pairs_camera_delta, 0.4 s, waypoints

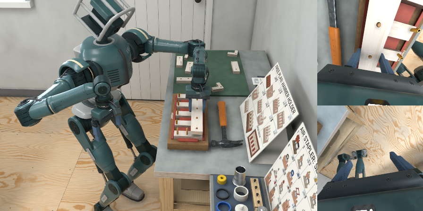R -200 98 1384, 3 82 57, -59 47 -66, 110. L 183 18 1655, 2 83 56, -99 -4 10, 52. Base. Camera 1899, -3 -82 -56

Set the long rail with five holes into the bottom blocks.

R: position x=+0 y=+0 z=+0 | L: position x=+0 y=+8 z=+6 grip=-10
